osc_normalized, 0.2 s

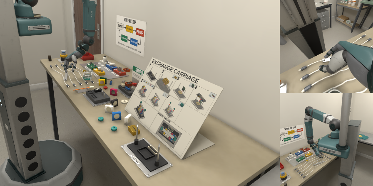R 237 -68 67, -47 -49 -73, -47 84 -27, 19, tips 15 23 124, 15 71 126, 7 43 74. Base. Camera -451 -1252 541, 69 58 -42, 67 -74 7

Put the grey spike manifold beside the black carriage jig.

[0.027, 0.230, -0.078, 0.072, 0.238, 0.381, 0.59, 0.000, 0.000, 0.000, 0.000, 0.000, 0.000, 0.000, 0.000, 0.000, 0.000, 0.000, 0.000]
